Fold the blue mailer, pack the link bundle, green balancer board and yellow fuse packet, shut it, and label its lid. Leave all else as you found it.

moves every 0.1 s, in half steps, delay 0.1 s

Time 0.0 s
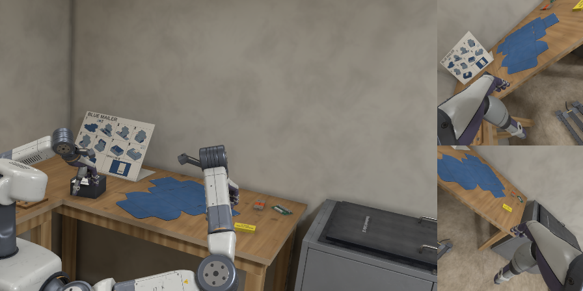C515 R512639573500600500539500592096t515488623i521606624m504606625r487607622l472604602e514647493 L392658642500600500462500408096t515512623i521394624m504394625r487393622l472396602e309646610

hold
R500498500 L500498500
R500490500e500490500 L500490500e500490500
R500480500e500480500 L500480500e500480500
R500470500e500468500 L500468500e500468500
R500462500e500462500 L500462500e500462500
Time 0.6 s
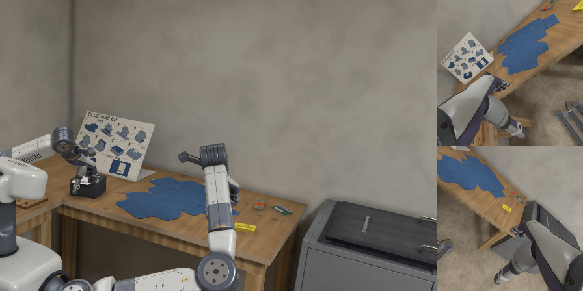C515 R512636573500600500539500592096t515488623i521606624m504606625r487607622l472604602e514644493 L392655642500600500462500408096t515512623i521394624m504394625r487393622l472396602e309643610

R500452500e499454503 L500452500e502454499
R500446500e498452504 L500448500e502452499
R500448500e498452504 L500448500e503452501
R500452500e500454500 L500452500e500454500
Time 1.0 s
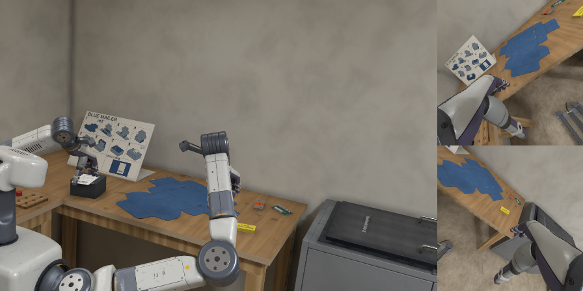C515 R512626573500600500539500592096t515488623i521606624m504606625r487607622l472604602e514635493 L392645642500600500462500408096t515512623i521394624m504394625r487393622l472396602e309634609

R500456500e502454499 L500456500e500456500
R500456500e501454497 L500456500e500456500
R500454500e500454500 L500454500e500456500
R500452500e500454500 L500454500e500454500
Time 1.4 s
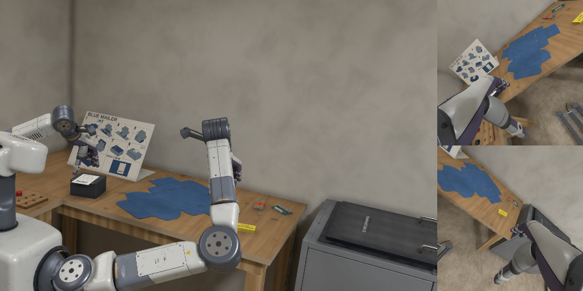C515 R512617573500600500539500592096t515488623i521606624m504606625r487607622l472604602e514625493 L392636642500600500462500408096t515512623i521394624m504394625r487393622l472396602e309625609

R500452500e501454502 L500452500e500452500
R500452500e500452500 L500452500e500452500
R500456500e502454499 L500454500e500454500
R500456500e501454497 L500456500e500454500
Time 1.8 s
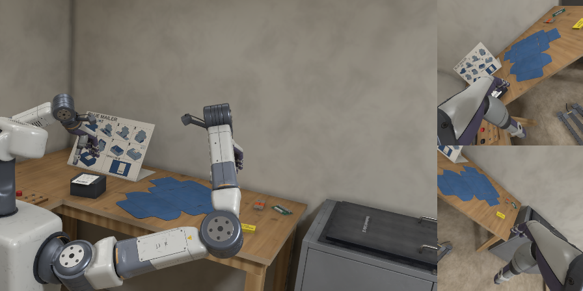C515 R512607573500600500539500592096t515488623i521606624m504606625r487607622l472604602e514616493 L392627642500600500462500408096t515512623i521394624m504394625r487393622l472396602e309615609

R500454500e500454500 L500454500e500452500
R500452500e500454500 L500454500e500452500
R500452500e500454500 L500454500e500452500
R500454500e500454500 L500454500e500454500
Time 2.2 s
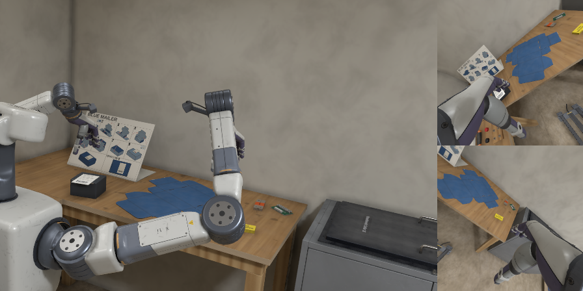C515 R512598573500600500539500592096t515488623i521606624m504606625r487607622l472604602e514606493 L392617642500600500462500408096t515512623i521394624m504394625r487393622l472396602e309606609

R500458500e499456498 L500456500e500456500
R500458500e500458500 L500458500e500458500
R500458500e500458500 L500458500e500458500
R500456500e500456500 L500456500e500456500
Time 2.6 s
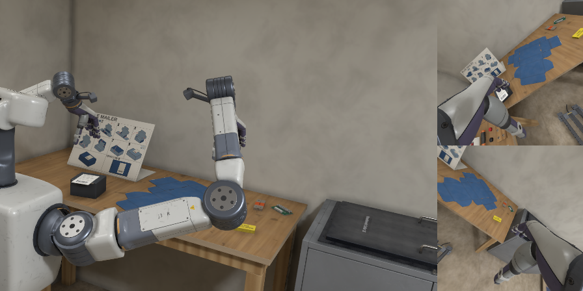C515 R512589573500600500539500592096t515488623i521606624m504606625r487607622l472604602e514598493 L392609642500600500462500408096t515512623i521394624m504394625r487393622l472396602e309597609

R500456500e500456500 L500456500e500456500
R500456500e500456500 L500456500e500456500
R500462500e501460497 L500462500e498460501
R500470500e503464494 L500470500e497462502
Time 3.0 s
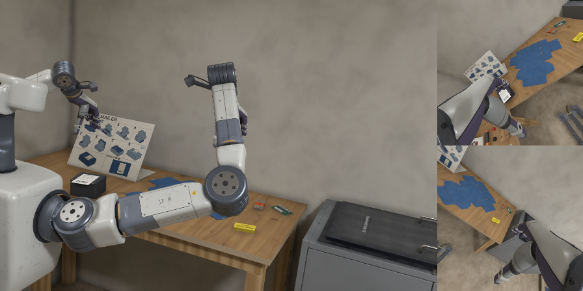C515 R512581573500600500539500592096t515488623i521606624m504606625r487607622l472604602e514589493 L392600642500600500462500408096t515512623i521394624m504394625r487393622l472396602e309588609

R500478500e501474495 L500480500e497472502
L500490500
hold
hold
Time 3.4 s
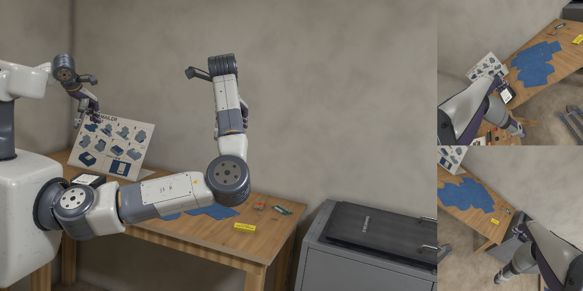C515 R512577573500600500539500592096t515488623i521606624m504606625r487607622l472604602e514586492 L392597642500600500462500408096t515512623i521394624m504394625r487393622l472396602e308585610

hold
hold
hold
B505500501
B514500503
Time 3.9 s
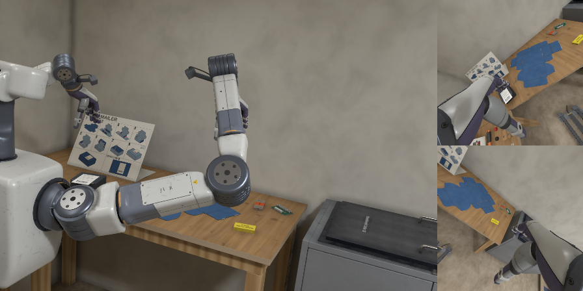C515 R512577573500600500539500592096t515488623i521606624m504606625r487607622l472604602e514586493 L392596642500600500462500408096t515512623i521394624m504394625r487393622l472396602e309585610

B526500506
L503504510 B538499509
B548499511
B555499512
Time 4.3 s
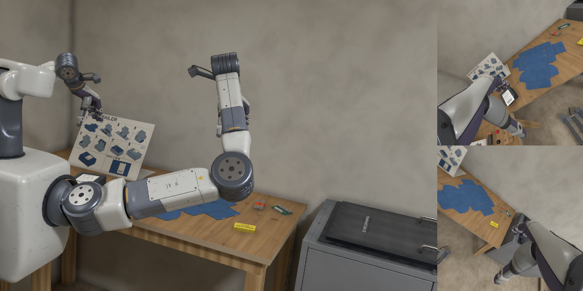C515 R515577587500600501537500593096t515488623i521606624m504606625r487607622l472604602e520586510 L394596653500600500464500407096t515512623i521394624m504394625r487393622l472396602e312585622

B562498514
B565497515
B566497515
B565496515
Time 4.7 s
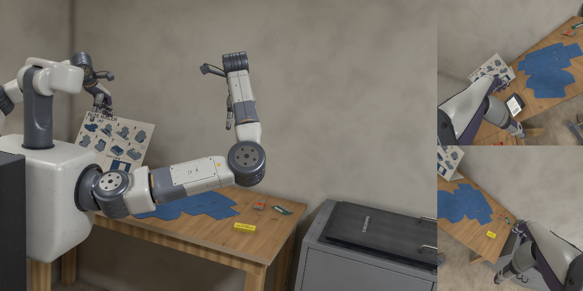C515 R521577613500600500533500594096t515488623i521606624m504606625r487607622l472604602e528586533 L398596675500600500467500406096t515512623i521394624m504394625r487393622l472396602e316585638

B562495514
B557495513
B549496511
B541496510
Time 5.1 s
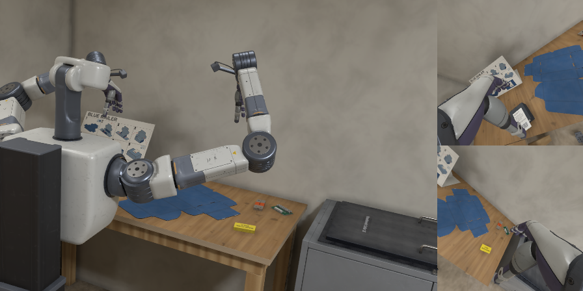C515 R528577647500600500529500596096t515488623i521606624m504606625r487607622l472604602e539586570 L403597703500600500471500404096t515512623i521394624m504394625r487393622l472396602e323585664

B530496507
B518498504
B507499502
hold
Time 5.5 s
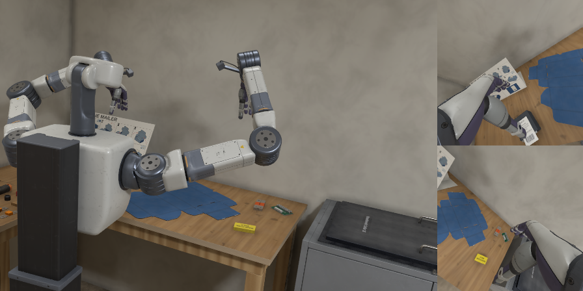C515 R531578661500600500527500596096t515488623i521606624m504606625r487607622l472604602e543586580 L404597714500600499473499404096t515512623i521394624m504394625r487393622l472396602e325585671

hold
hold
hold
hold
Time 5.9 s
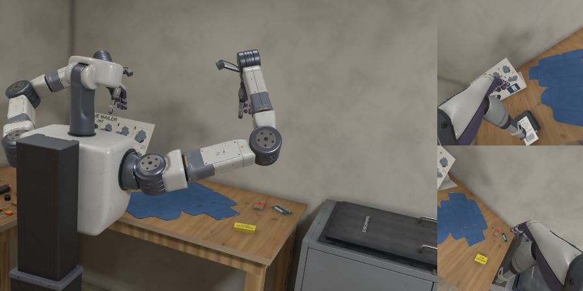C515 R530577659500600500527500596096t515488623i521606624m504606625r487607622l472604602e543586580 L404596713500600500473500404096t515512623i521394624m504394625r487393622l472396602e325585671

hold
hold
hold
hold
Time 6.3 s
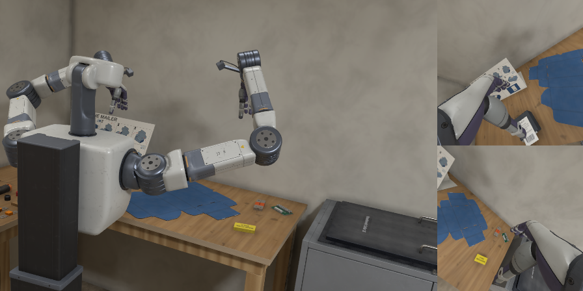C515 R531577659500600500527500596096t515488623i521606624m504606625r487607622l472604602e543586580 L404596713500600500473500404096t515512623i521394624m504394625r487393622l472396602e325585671

hold
Lt501500500i500499500
Lt520488503i501493497m500496500r500499500
Lt550458495i502483492m500486497r499491497l499498499
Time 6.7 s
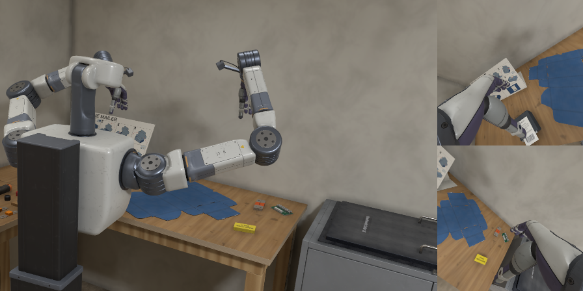C515 R531577660500600500527500596096t515488623i521606624m504606625r487607622l472604602e543586580 L404596713500600500473500404096t515512623i521394624m504394625r487393622l472396602e325585671

Lt558429477i504469479m500466488r498484494l495492495
Lt533413458i505471478m500466485r496471483l491486489
Lt493423456m500473483l491486486
Lt478453472i502491491m500486488r498486489l494491490
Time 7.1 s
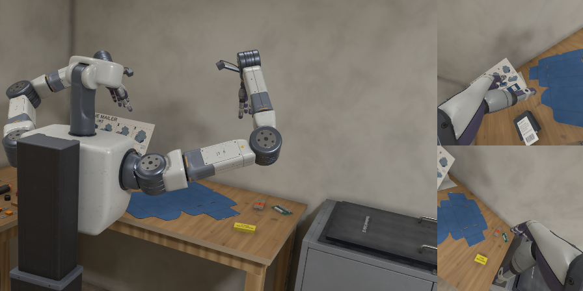C515 R531577660500600500527500596096t515488623i521606624m504606625r487607622l472604602e543586580 L404596713500600500473500404053t580429593i525365607m504358613r484369610l465385595e325585671

Lt480480490i501495494m501492492r499491491l497496495
Lt490494498i500495495r499493493l498497496
Rt501500500i500501500
Rt520512503i501507497m500504500r500501500
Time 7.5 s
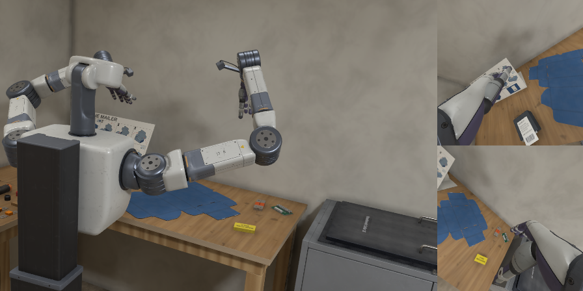C515 R531577660500600500527500596096t515488623i521606624m504606625r487607622l472604602e543586580 L404596713500600500473500404028t558397575i526361602m505347603r483357599l462381590e325585671

Rt550542495i502517492m500514497r499509497l499502499 Lt499500500i500499499l499497496
Rt558571477i504531479m500534488r498516493l495508495 Lt501500500i500498497
Rt533587458i504529478m500533485r496529483l491514489 Lt500500499i500499499
Rt493577456m501527483l491514486 Lt500499500i500500499
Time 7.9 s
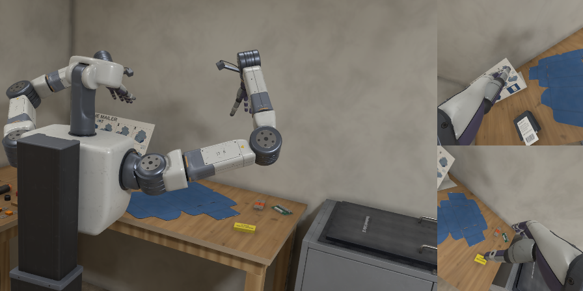C515 R531577660500600500527500596074t574541612i524628612m504632619r486620617l469609599e543586580 L404596713500600500473500404029t556396574i526358600m505347602r483355598l461381590e325585671

Ri502509491r497519485l494509490 Li500500499
Rt481520489i501505494m500508492r499509491 Li500498497
Rt490506498i501505495r499506494l498503496 Lt499500500
Lt498499501
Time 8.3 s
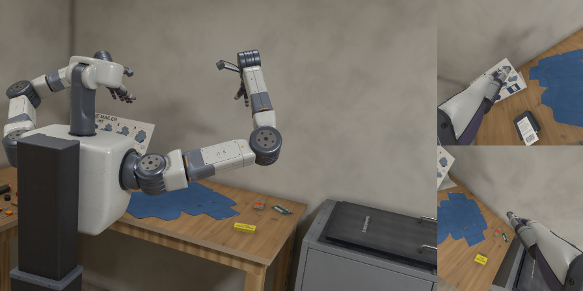C515 R531577660500600500527500596028t559602575i526638603m504652604r483643599l462619591e543586580 L404596713500600500473500404030t557397574i526357598m505347602r483355598l461380589e325585671

R498500501501500502500m500501499r500501499 Lt499499500
R492502507503498505500i500500499l499503496
R486506513505498509500i500500499
R478508518506498515500i500500499
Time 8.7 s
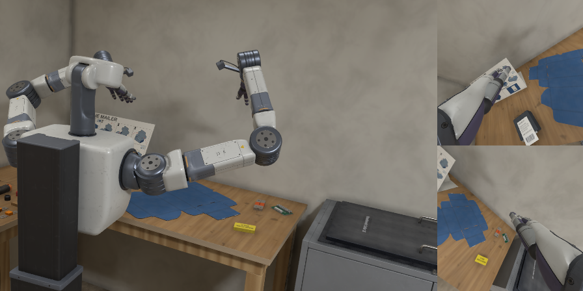C515 R530577660498600501526499596028t555604575i526640601m504653602r482645598l461619590e543586580 L404596713500600500473500404030t556396574i526356597m505347602r483355598l461380589e325585671

R469510523508496521500i501504495 Lt501501500
R461510528511496526500
R454512532513496534500e505514497 Lt499500500
R446508534514496540500e505516497
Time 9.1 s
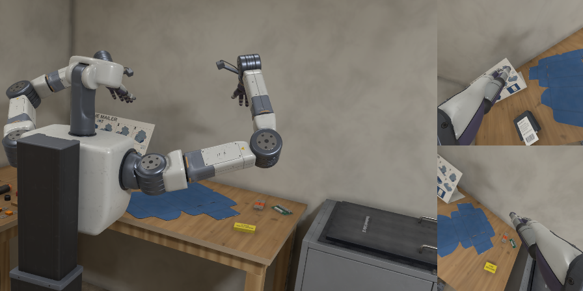C515 R524579665486599506525498597028t555604575i527640601m504653602r483645597l461620589e543588581 L404596713500600500473500404030t557396574i526356597m505347602r483355598l461380589e325585671

R439506534514496547500i500503496e505518497
R433500532513498555500e505520497
R430494531511498563500
R428484528509500571500
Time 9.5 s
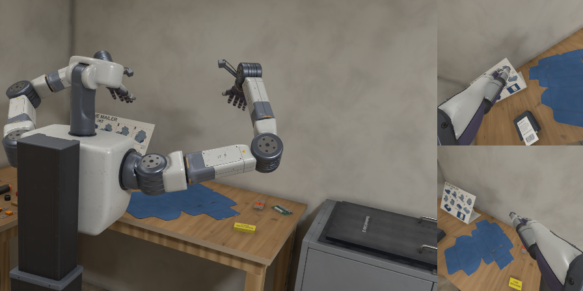C515 R509579673451586515523496597028t555604575i526640601m504653602r483645597l461620589e545593580 L404596713500600500473500404030t555396574i526356597m505347602r483355598l461380589e325585671

R432476526507502579500
R441466523502504587500
R454456520499506593500e507530489
R467448519494508601500e506528487
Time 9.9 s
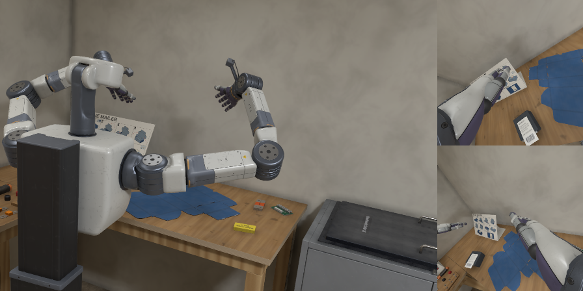C515 R494572678414547519524506597028t555604575i526640601m504653602r483645597l461620589e546599579 L404596713500600500473500404030t555396574i526356597m505347602r483355598l461380589e325585671

R487444521488510607500e506528483
R510444524482510612500
R533448529479510619500
R555456535473510625500
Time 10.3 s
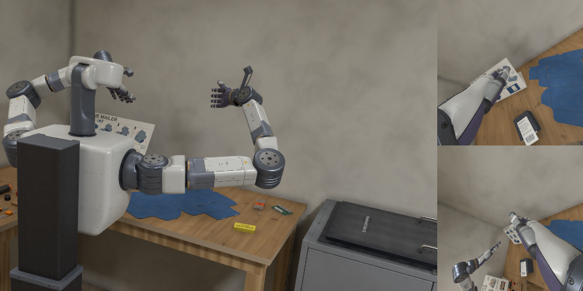C515 R492558682405478524517531594028t555604575i526640601m504653602r483645597l461620589e547605577 L404596713500600500473500404030t555396574i526356597m505347602r483355598l461380589e325585671

R573472541466510629500
R579492549460506630500e500518500
R582520556457504629500e499514503
R580550562453504625500 Ll499498497
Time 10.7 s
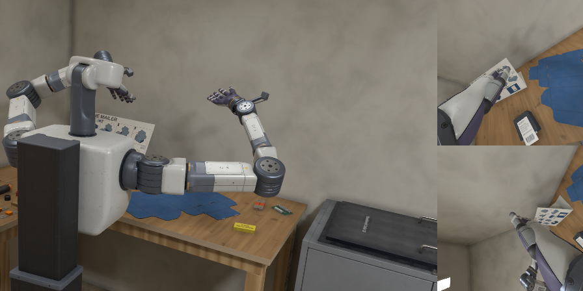C515 R509552692456421541482553583028t555604575i526640601m504653602r483645597l461620589e547610577 L404596713500600500473500404030t555396574i526356597m505347602r483355598l461380589e325585671

R575582565449506623500
R569612562445510620500
R557642554441514618500
R545668545437516618500e497516518
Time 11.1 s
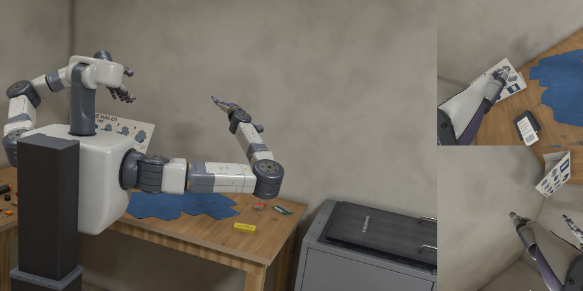C515 R524566704517427566446549568028t555604575i526640601m504653602r483645597l461620589e547612579 L404596713500600500473500404030t555396574i526356597m505347602r483355598l460380589e325585671

R531680537435520619500
R520688535433526623500
R508686533433534627500
R490676531436542628500
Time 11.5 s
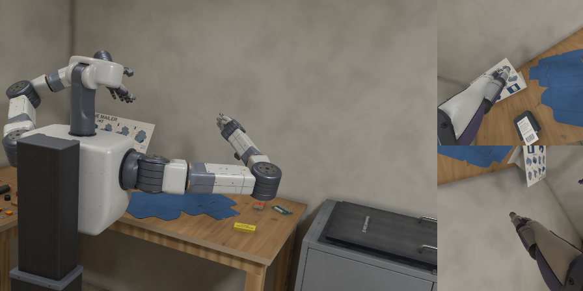C515 R534609713564508576424516563028t555604575i526640601m504653602r483645597l461620589e545616588 L404596713500600500473500404030t555396574i526356597m505347602r483355598l460380589e325585671

R472654523441548620500e472514579
R460634512444550610500e473508569
R460608495449552590500
R469590483452554577500
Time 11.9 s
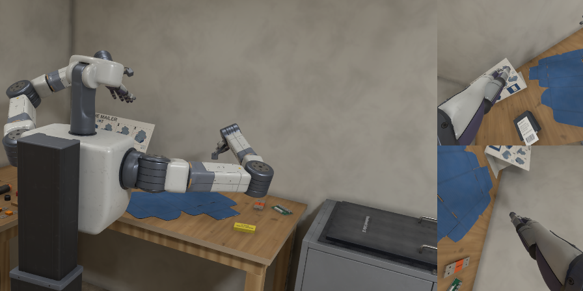C515 R528642715546580538446491584028t555604575i526640601m504653602r483645597l461620589e540619601 L404596713500600500473500404030t555396574i526356597m505347602r483355598l460380589e325585671

R480572474456554560500
R493560472463552547500
R501550469467552535500
R508542470472548528500
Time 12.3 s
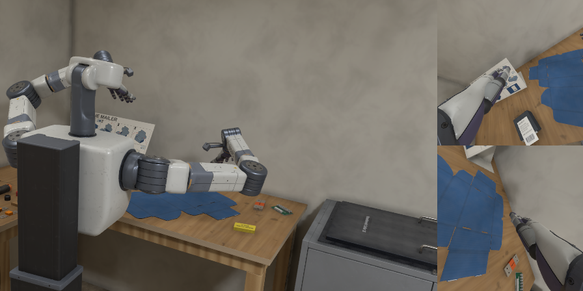C515 R523657709516599500482503598028t555604575i526640601m504653602r483645597l461620589e537621607 L404596713500600500473500404030t555396574i526356597m505347602r483355598l460380589e325585671

R511536471475546521500
R513530474479542515500
R510524478481536511500e498496504
R509520481484532509500
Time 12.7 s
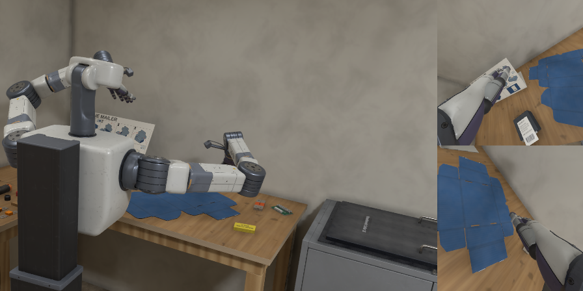C515 R524664703499598481512519597028t555604575i526640601m504653602r483645597l461620589e536622607 L404596713500600500473500404030t555396574i526356597m505347602r483355598l460380589e325585671

R509516483486528508500
R507514484490522506500
R506510490493516504500
R503506494497510502500
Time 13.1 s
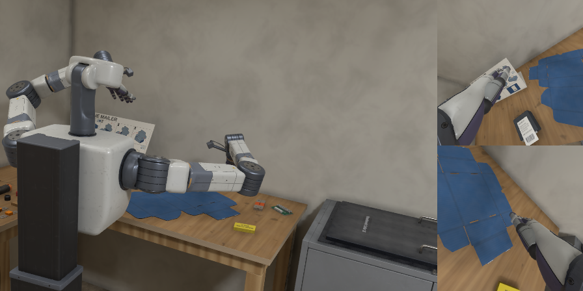C515 R525667699490596474528528592028t555604575i526640601m504653602r483645597l461620589e536622608 L404596713500600500473500404030t555396574i526356597m505347602r483355598l460380588e325585671

hold
hold
hold
R500508500 L495546496495512503500
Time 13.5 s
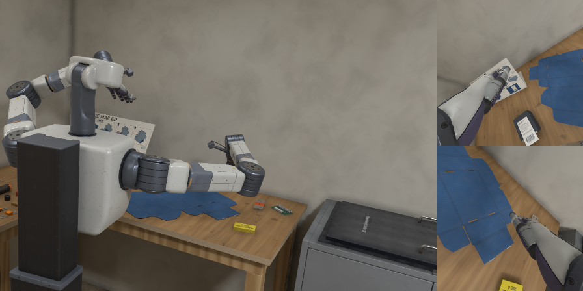C515 R525668698488596473530529591028t555604575i526640601m504653602r483645597l461620589e536622608 L404596713500600500473500404030t555396574i526356597m505347602r483355598l460379588e325585671

R500516500 L489590490488524507500
R500520500 L486620487484530512500
R499520503 L486620487485530511500e469554499
R500520500 L487618486484530509500l500498497e470552497
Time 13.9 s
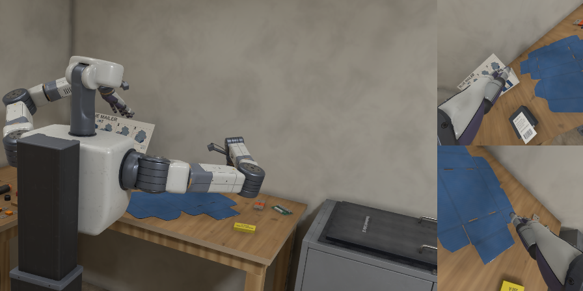C515 R525671698488596473530529591028t555604575i526640601m504653602r483645597l461620589e536624607 L401616711493599492457489410030t555396574i526356596m505347602r483355598l460379588e319595671

R502520499 L486618485484530509500e472552496
R502520499 L488618484484530509500
R500520500 L487618486484528509500
R498522501 L487618486484528509500
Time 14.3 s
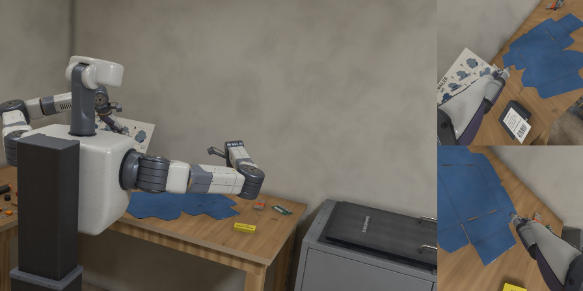C515 R526675698488596473530529591028t555604575i526640601m504653602r483645597l461620589e536625607 L399640707484597484441477423030t555396574i526356596m505347602r483355598l461380588e315606671

R500520500 L487618486485530511500
R500520500 L488618484485530511500e500544500
R500518500 L489616485484530509500e503538501
R500520500 L489616485484530509500
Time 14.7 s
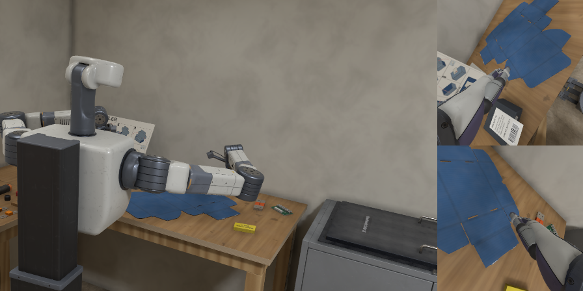C515 R526679698488596473530529591028t555604575i526640601m504653602r483645597l461620589e536627607 L396663704473594478428465440030t555396574i526356596m505347602r483355598l461380588e314615671

R500518500 L487610486486528508500
R500512500 L492572491491518505500
hold
L500502500
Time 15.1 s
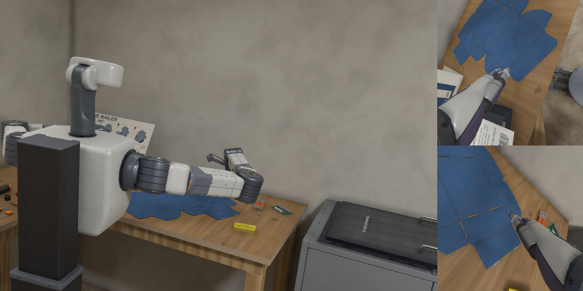C515 R526682698488596473530529591028t555604575i526640601m504653602r483645597l461620589e536628607 L394678702466591476423458452030t555396574i526356596m505347602r483355598l461380588e316621671

hold
hold
R498520501 L497520499
R497540499498500501500e496510500 L497540499
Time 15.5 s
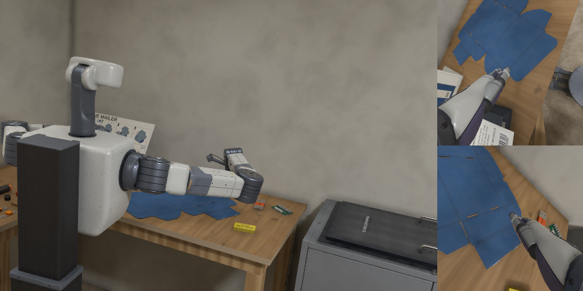C515 R526682698488596473530529591028t555604575i526640601m504653602r483645597l461620589e535629607 L394679702466591476423459452030t555396574i526356596m505347602r483355598l461379588e315621671

R496554498e494516501 L496554498499502503500
R497550499e496512500 L497548499
R499536498e497512499 L499534498
L500512500
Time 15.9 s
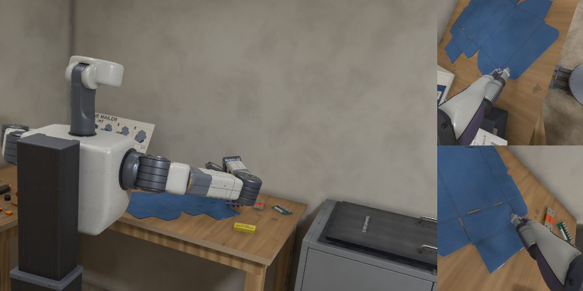C515 R525691698488595473530530591029t555604575i526640601m504654601r483645597l461620589e534631607 L393688702465591476423458453030t555396574i526356596m505346602r483355598l461379588e316625670

Lm499500500
R501504502 L500506500498500501500
hold
R497502502m500498502 L503504501
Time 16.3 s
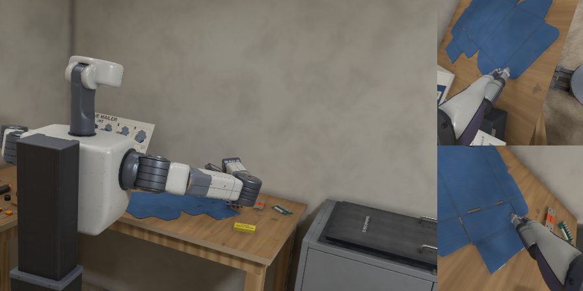C515 R525692698488596473530529591029t555604575i526640601m504654601r483645597l461620589e535632607 L393688702466591477422459452030t555396574i526356596m504346601r483355598l461379588e315625670

R491504501 L509504499
R485504502m501498502 L515504498m500501501
R483504503m501498503 L518504499498502501500
R487502494497498502500 L514504501498500501500
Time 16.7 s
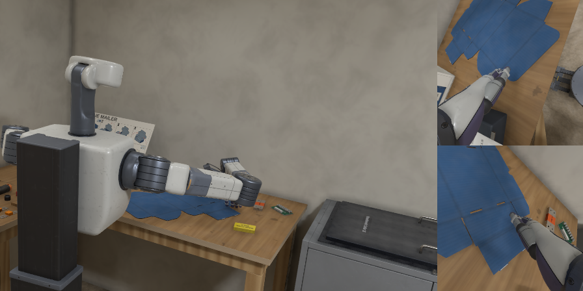C515 R523692698488596473531529591029t555604575i526641601m503655600r483645597l461620589e534632607 L395688702467591477422459452030t555396574i526356596m503346602r483355598l461379588e317625671

R492500479496494500500m502497504 L509506507498496501500m502501501
R500500465494490501500m503497504 L503506512498492501500
R504500459494488501500m503496505 L501506518498490501500m502500499
R503500454495484503500m504495505 L499506522498488501500m500499498
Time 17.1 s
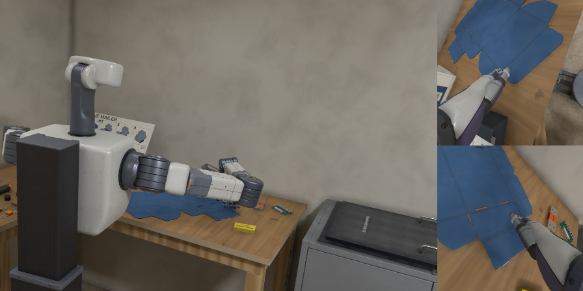C515 R522691692490595471526531591029t555604575i526641601m503655600r483645597l461620589e537631603 L396689703469592476424461449029t555396574i526356596m506348603r483355598l461379588e317626671

R502500448493482504500 L501506525498486501500m499499499
R501498439492478502500 L503508529498482501500m498500500
R499498431489474502500m504495505 L508508533500480500500
R497498428489472502500m505495506 L512508537500480500500
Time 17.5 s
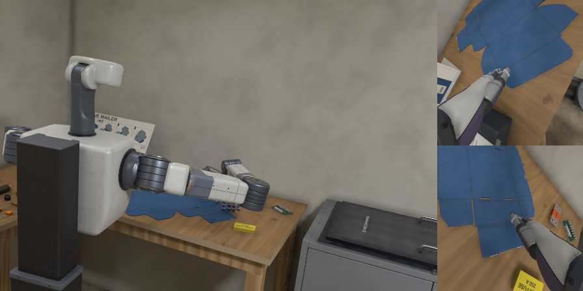C515 R523690680493594467513534593029t555604575i526641601m503654600r483645597l461620589e541630594 L397689709473593474429463440029t555396574i526356596m505348603r483355598l461379588e319626672

R495498424488470503500 L516508539500478500500
R492498423488466503500m504495506 L522510541502478499500
R488496424487464501500e515480454 L527510542502476499500m499499500
R483496424486462499500 L532510544502476499500l500498497
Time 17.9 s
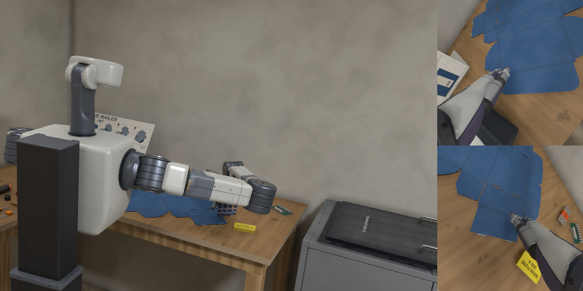C515 R522688665501592461494539592029t555604575i526641601m504654601r483645597l461620589e545627583 L401690716479594473438466429029t555396574i526356596m504348603r483355598l460379587e324627673

R477496425486458499500m504494506 L539510547502476499500m500500501
R472498428487456498500 L547510549503476498500m500499499
R469498430490454499500m502496504 L554512549503476498500
R463502436490452499500 L561512548503478498500m501499500e569502515
